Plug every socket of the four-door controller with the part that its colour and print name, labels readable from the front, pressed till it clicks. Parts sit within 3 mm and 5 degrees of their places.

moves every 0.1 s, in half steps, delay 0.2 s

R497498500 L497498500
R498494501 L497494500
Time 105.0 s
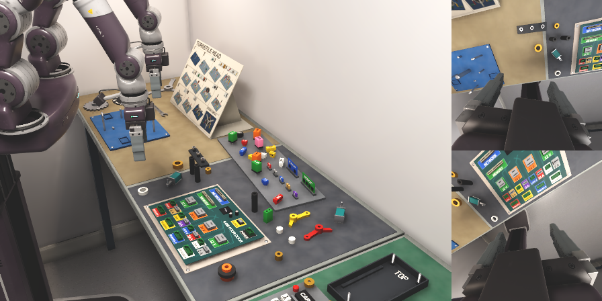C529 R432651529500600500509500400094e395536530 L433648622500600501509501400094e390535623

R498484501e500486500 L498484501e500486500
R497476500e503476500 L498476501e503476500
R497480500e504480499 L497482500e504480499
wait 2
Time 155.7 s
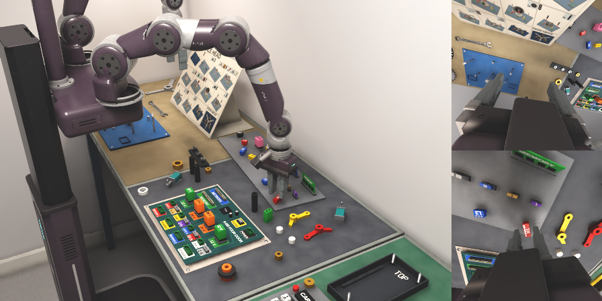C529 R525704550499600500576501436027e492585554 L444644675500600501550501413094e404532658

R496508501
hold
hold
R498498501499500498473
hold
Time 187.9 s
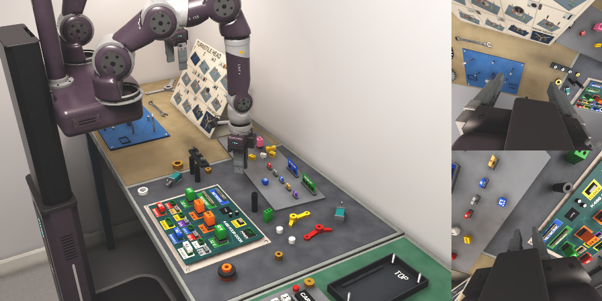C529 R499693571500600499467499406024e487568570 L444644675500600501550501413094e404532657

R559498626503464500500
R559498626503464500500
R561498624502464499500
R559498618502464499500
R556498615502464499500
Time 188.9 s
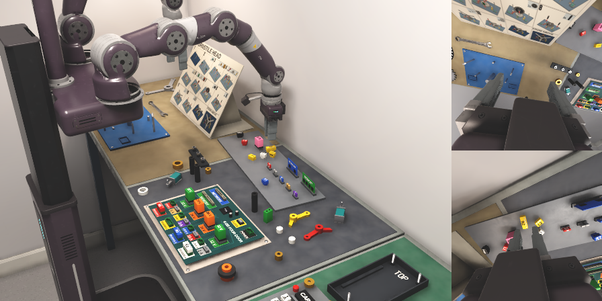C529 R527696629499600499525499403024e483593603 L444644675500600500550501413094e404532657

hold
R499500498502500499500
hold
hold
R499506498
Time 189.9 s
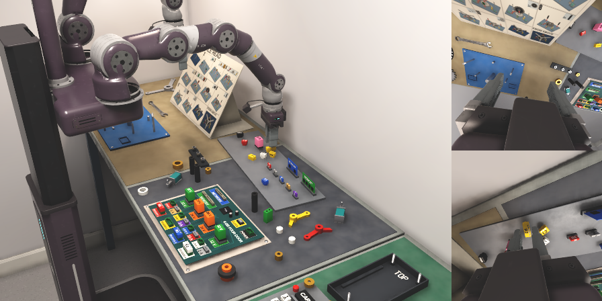C529 R528703629500600500526500403024e484598603 L444644675500600500550501413094e404532657

R496510498
R497504500
hold
R499498498500498500476
hold
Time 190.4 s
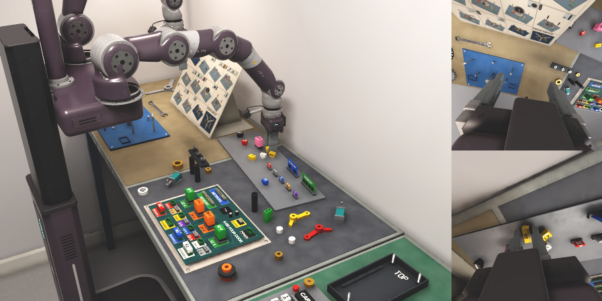C529 R528707629500600500526500403024e484603603 L444644675500600500550501413094e404532657

hold
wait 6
R498496497
hold
hold
R491484492500496500500
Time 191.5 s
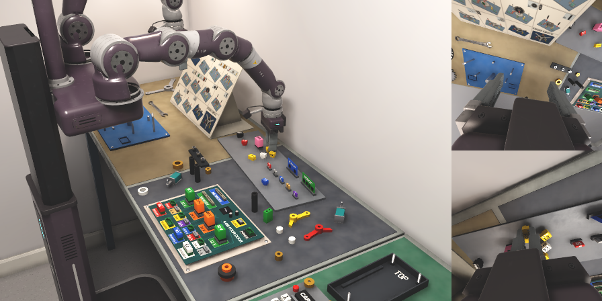C529 R528707628500600500527500404013e484603603 L444644675500600500550501413094e404532657

R483464480500490500500
R465440456500476500500
R446426431500464500500
R427432410500454500500
R415456396498450501500
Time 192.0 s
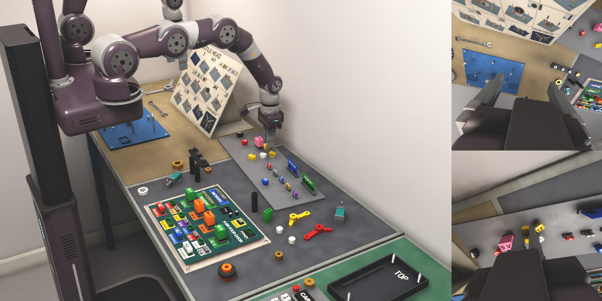C529 R524700624500600500535500407013e484591601 L444644675500600500550501413094e404532657

R413476390496448501500
R413492390496448501500
R413498390498450501500
R413498390498450501500
R412498389498448501500
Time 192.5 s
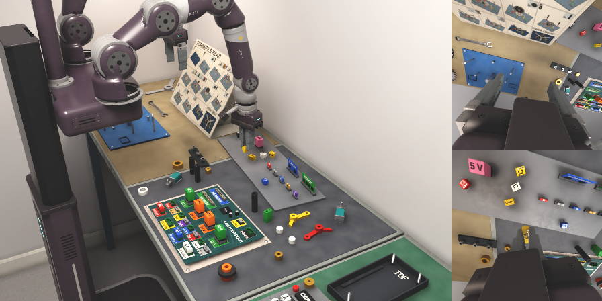C529 R500690594501600501577500436013e482566586 L444644675500600500550501413094e404532658

R409500391498448501500
R410498390498448501500
R412498389497448500500
R410500390497446500500
R411500392496448501500
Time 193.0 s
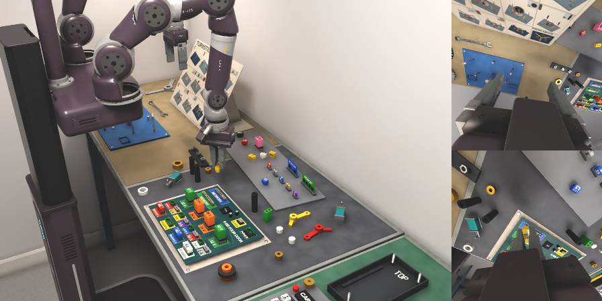C529 R479690568500600501596500474013e483564569 L444644675500600500550500413094e404532658

R409498391497448502500
R411500394497448502500
R420508407497452500500
R434518425497458500500
R456538451497470502500
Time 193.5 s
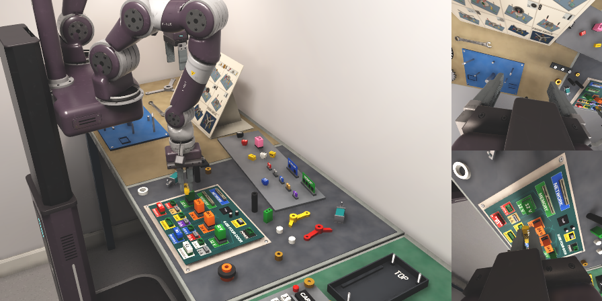C529 R456691539500600501597499522013e475568528 L444644675500600500550501413094e404532658

R476556475497486502500
R490552490498494501500
R496534498
R498516501
hold
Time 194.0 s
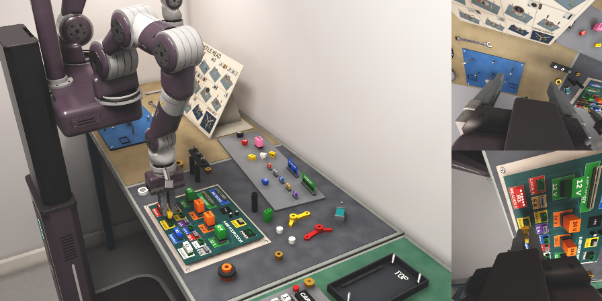C529 R446702527500600500590500544013e464582508 L444644675500600501550501413094e404532658

hold
hold
hold
hold
hold
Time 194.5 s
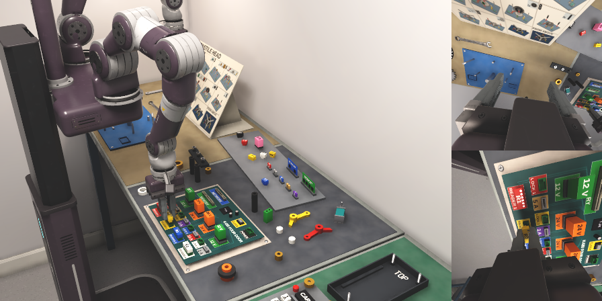C529 R446703527500600500590500544013e464583508 L444644675500600501550501413094e404532658

R500498503
hold
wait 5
R497504502
R497508502
R496508501
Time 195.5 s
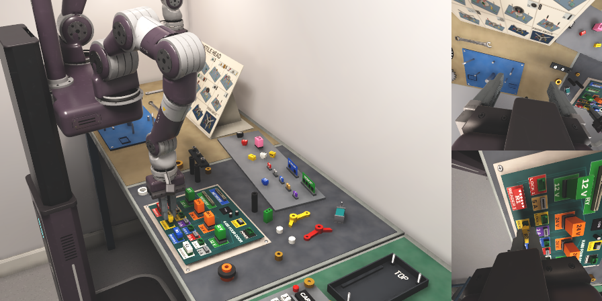C529 R446703528500600500590500544013e464583508 L444644675500600501550501413094e404532658

R497508500
R498508501
R498508501
hold
hold
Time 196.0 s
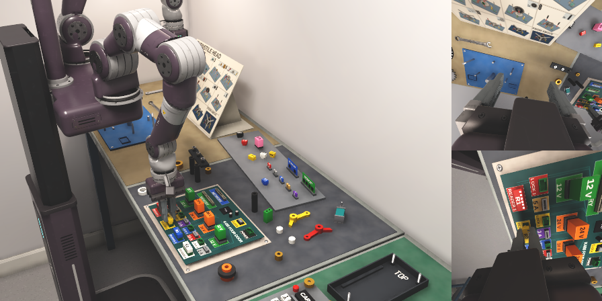C529 R446705528500600500590500544013e464585508 L444644675500600501550501413094e404532658

hold
hold
R498504501
R498510501
R498514501
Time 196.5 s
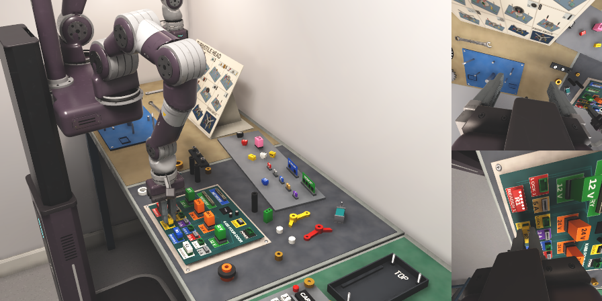C529 R446706528500600500590500544013e464586508 L444644675500600501550501413094e404532658

R498518501
R497520500
R497516500
R497512500
R497504500
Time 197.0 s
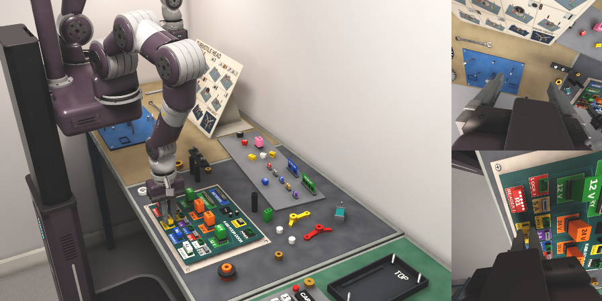C529 R446707528501600500590499544013e464586507 L444644675500600500550500413094e404532658

R497500500
R497496500
R497494500
hold
hold
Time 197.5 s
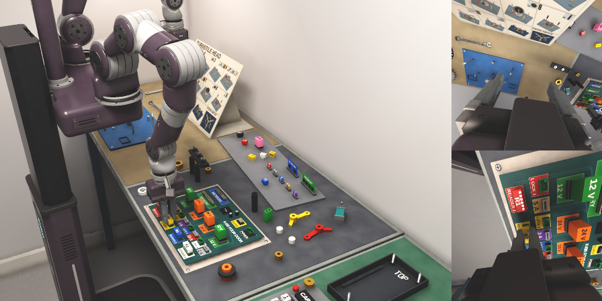C529 R446707528500600500590499544013e464586507 L444644675500600501550501413094e404532658

R497498500498500501511
R497500500
hold
R498496501
R502484503
R509470508500500500503
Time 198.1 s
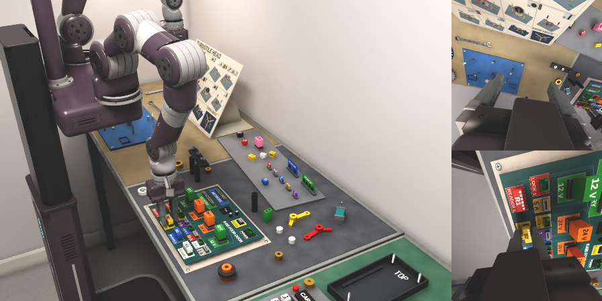C529 R446707527500600500590500544024e465586508 L444644675500600501550501413094e404532658

R528452521500498500500
R553440538
R581452554502496499500
R599472569502496499500
R609488576502496499500
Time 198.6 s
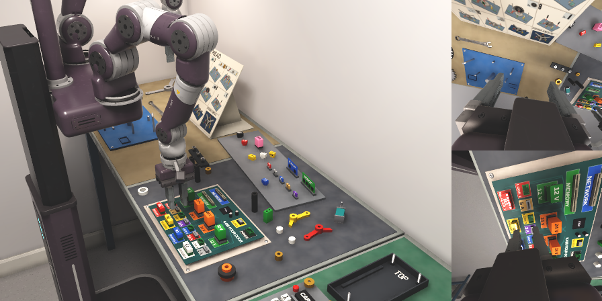C529 R457695535500600500589500545027e475572525 L444644675500600501550501413094e404532658

R612496576502496499500
R611500575502496499500
R608500574502496499500
R609500576502496499500
R612498576502496499500
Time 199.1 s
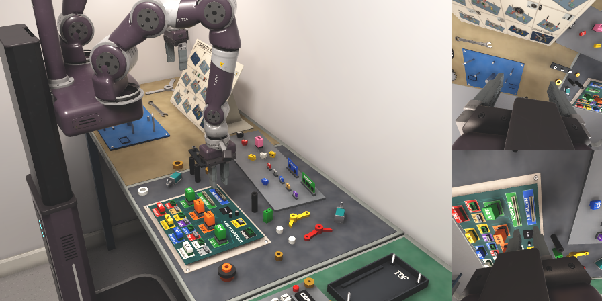C529 R484694553500600499587501549027e484567552 L444644675500600501550501413094e404532657

R607498570502496499500
R600500567
R575510554502498499500
R552518536502496499500
R526522518
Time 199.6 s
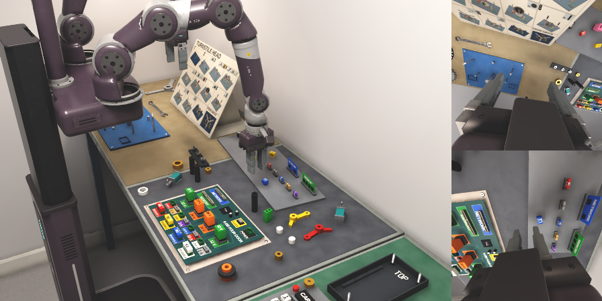C529 R514694573499600499586501551027e489573570 L444644675500600501550501413094e404532657

R508520507
R498512501
hold
hold
hold
